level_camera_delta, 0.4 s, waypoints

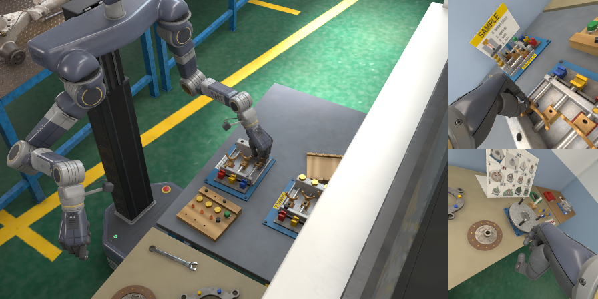R -415 1136 723, 0 100 0, 8 0 -100, 10, tips 18 29 106, 18 65 108, 6 43 74, -10 40 66, -21 39 59. L 111 1294 1226, 0 100 0, -68 0 73, 0, tips 14 -39 125, 18 -50 125, 6 -44 73, -10 -41 65, -21 -40 59. Base. Camera 1358, -1 71 70, 100 2 0

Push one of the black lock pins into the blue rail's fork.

R500500500500500500501t500500500i500500500m500500500r500500500l501500500 L500511500500500500500t501490497i501506498m500500498r500500498l500500498 B500500500
